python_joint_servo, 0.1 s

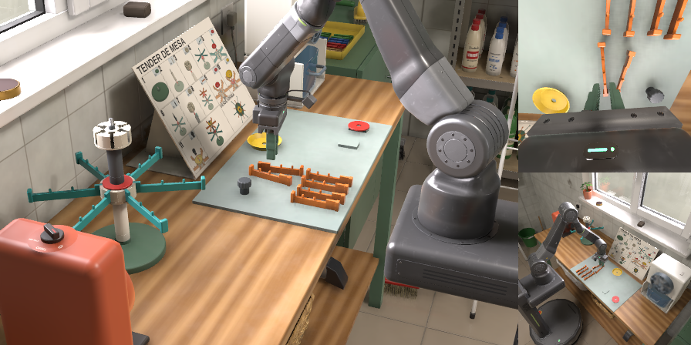R joints 15 48 92 0 40 157, 510 -186 63, 0 0 -100, -14 99 0, 17. Torso joints 537. Base. Camera 2 1255 859, 31 -82 -49, -94 -35 1
arm.servo_j([0.257, 0.833, 1.602, -0.004, 0.703, 2.746])
arm.gripper.move(0.017)
torso.move(0.537)
base.move(0.000, 0.000, 0.000)

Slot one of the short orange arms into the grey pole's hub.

arm.servo_j([0.257, 0.843, 1.603, -0.003, 0.694, 2.754])
